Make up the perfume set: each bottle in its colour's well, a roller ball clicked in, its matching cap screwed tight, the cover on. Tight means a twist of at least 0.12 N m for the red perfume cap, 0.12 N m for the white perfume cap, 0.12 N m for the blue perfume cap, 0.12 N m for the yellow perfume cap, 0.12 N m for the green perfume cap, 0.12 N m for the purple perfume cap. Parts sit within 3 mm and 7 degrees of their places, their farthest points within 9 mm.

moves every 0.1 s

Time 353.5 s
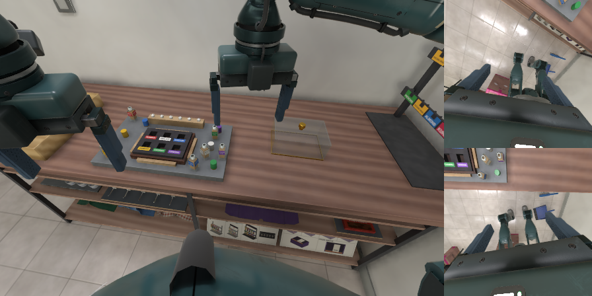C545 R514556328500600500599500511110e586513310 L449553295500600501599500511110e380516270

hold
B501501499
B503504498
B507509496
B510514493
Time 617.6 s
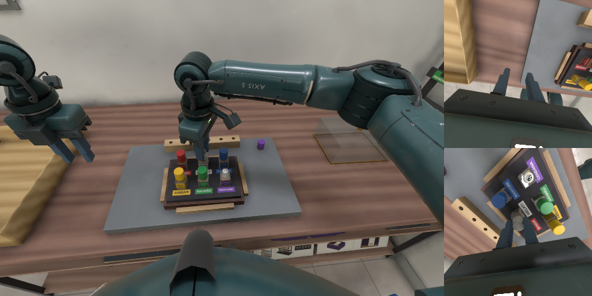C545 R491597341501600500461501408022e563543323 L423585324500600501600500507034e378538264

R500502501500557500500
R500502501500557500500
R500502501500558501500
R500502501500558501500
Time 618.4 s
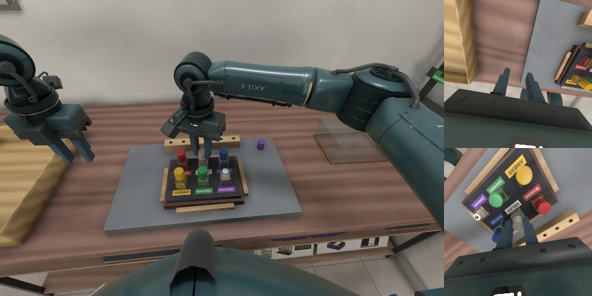C545 R491597340500600500408500539022e563545323 L423585324500600501600500507034e378538264

R500502501500528500500
R500502501500518500500
R501502501501509500500
hold
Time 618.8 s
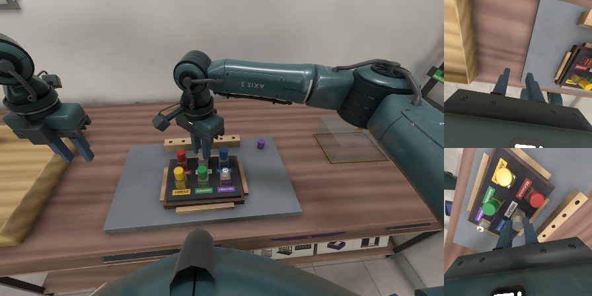C545 R490596340501600500422500563022e563543323 L423584324500600501600500507034e378538264

hold
hold
R501502502500512500500
R501502502500521500500
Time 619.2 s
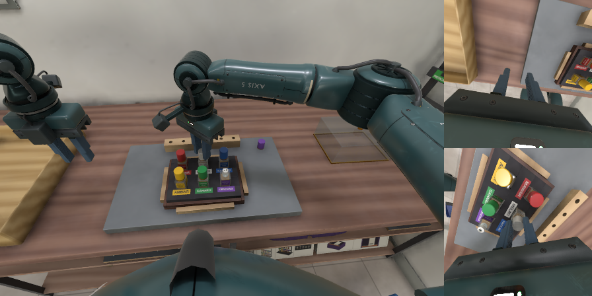C545 R491596340500600500426500567022e563543323 L423584324500600501600500507034e378538264

R501502501500517500500
R500502501500509500500
hold
hold
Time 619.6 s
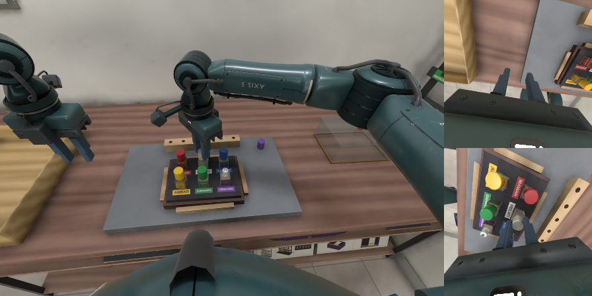C545 R491596341500600500435500576022e563543323 L423584324500600501600500507034e378538264

R500500500500500500500
hold
hold
hold
R500500500500501500512
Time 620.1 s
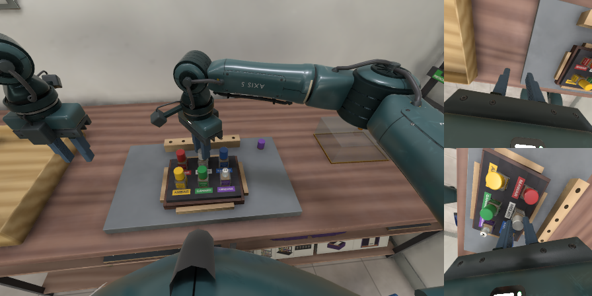C545 R491596340501600500435500576022e563543322 L423584324500600501600500507034e378538264

hold
hold
hold
hold
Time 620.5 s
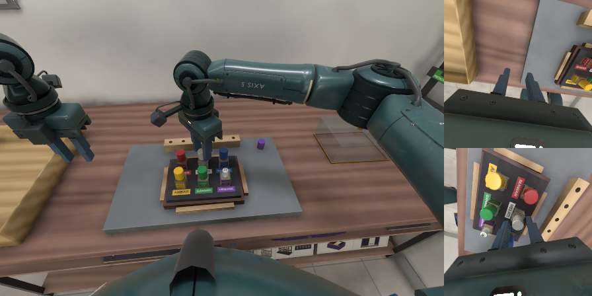C545 R491596340501600500435500576034e563543322 L423584324500600501600500507034e378538264

R500492501500494500500
R501482501500484500500
R508472505500473500500
R516468509500465500500
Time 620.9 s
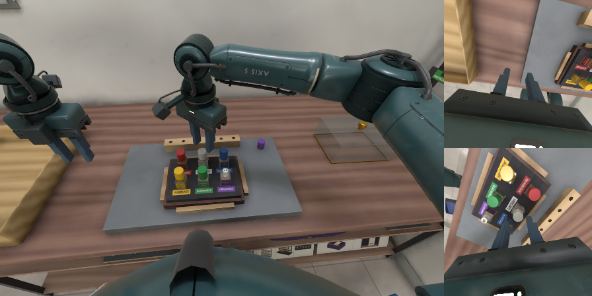C545 R493588342501600500417501556034e564540322 L423584324500600501600500507034e378538264

R529476516500460500500
R538489522500457500500
R545498526500455500500
R545500527501455500500
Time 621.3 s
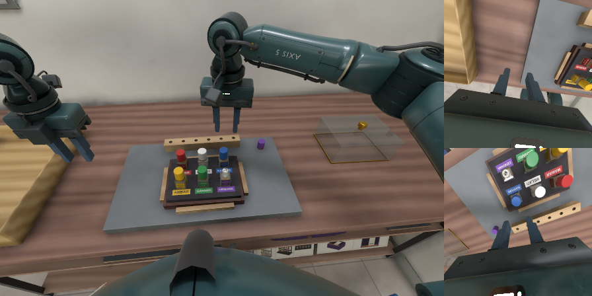C545 R508583351500600500400500498034e575537321 L423584324500600501600500507034e378538264

R545500526501455500500
R545501526500455500500
R544504526500454499500
R542509524500454499500
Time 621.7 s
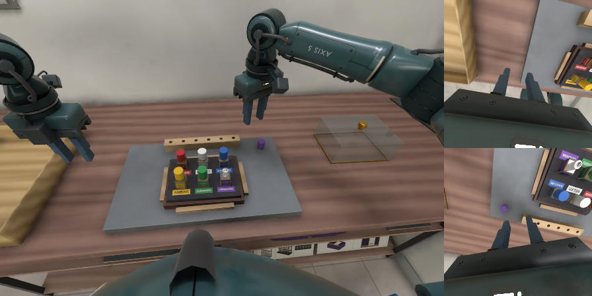C545 R527584362500600500422500438034e586538319 L423584324500600501600500507034e378538264

R532522518501456500500
R520534512501459500500
R510539506500463500500
R504536503500468499500
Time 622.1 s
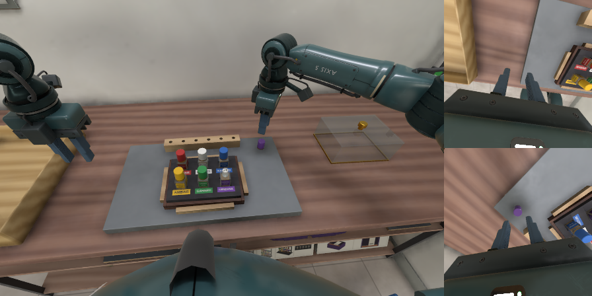C545 R534596366500600500461500408034e590544317 L423584324500600501600500507034e378538264

R502530501501476500500
R500524500501485500500
R500514500500492500500
hold
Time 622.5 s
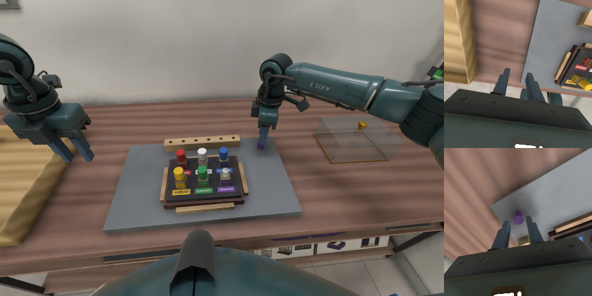C545 R535606367500600500486500401034e590548316 L423584324500600501600500507034e378538264

R500500500
hold
hold
R500505499
R500511498
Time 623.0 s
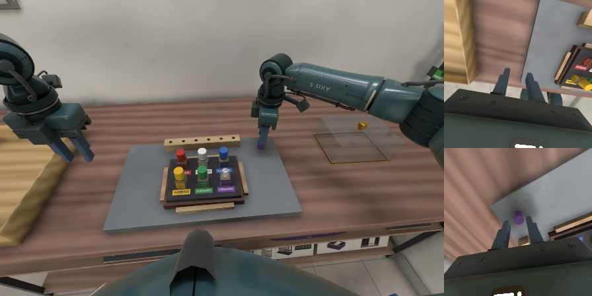C545 R535607367500600500486500401034e590549316 L423584324500600501600500507034e378538264

R500514498
R500513499
R500508500
hold
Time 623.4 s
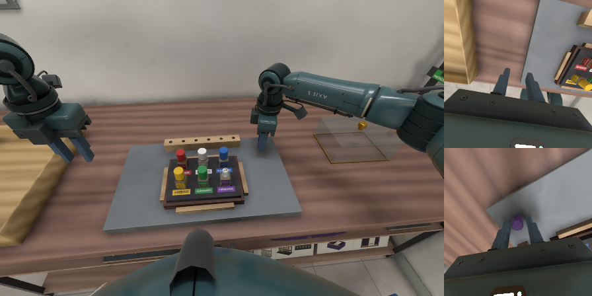C545 R535612366500600500486500401034e590551316 L423584324500600501600500507034e378538264

hold
R500500500500500500466
hold
hold
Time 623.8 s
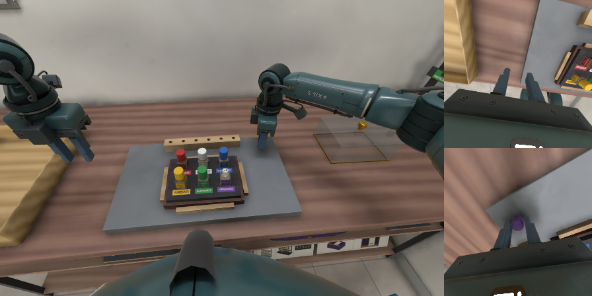C545 R535612366500600500486500401023e590551316 L423584324500600501600500507034e378538264

hold
R500499500
R500491500500495500500
R500479500500488500500
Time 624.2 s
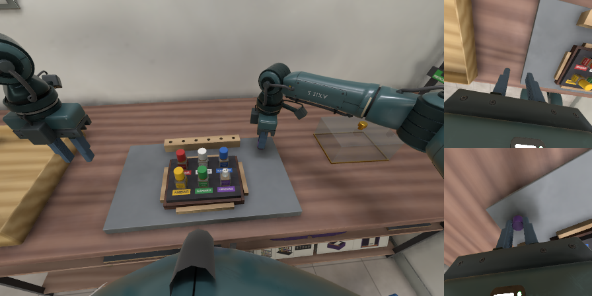C545 R535611366500600500488500401021e590550316 L423584324500600501600500507034e378538264

R500469499500474500500
R499464498500461500500
R498463497500453499500
R496463494500451499500
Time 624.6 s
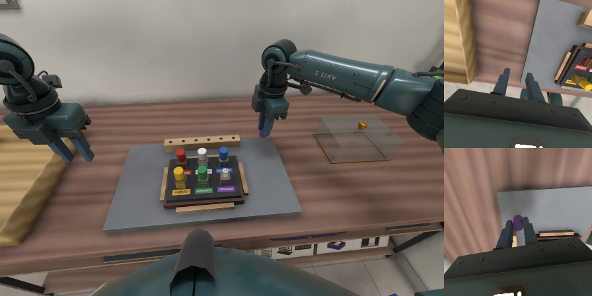C545 R534597366500600500537500407021e591544316 L423584324500600501600500507034e378538264

R491468488500450500500
R487474482500451500500
R482485477500451500500
R479494472500451499500e497493501
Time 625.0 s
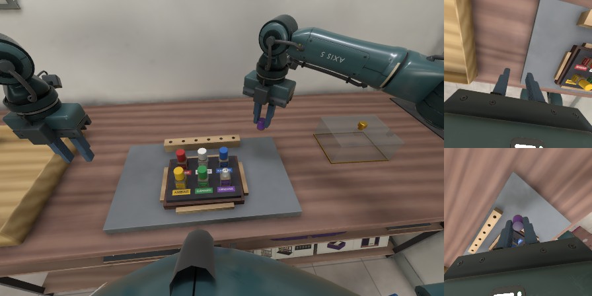C545 R529586359500600501588500453021e591539317 L423584324500600501600500507034e378538264

R477500470499450500500
R477500470499450500500
R477500470499451500500
R477500469500451500500
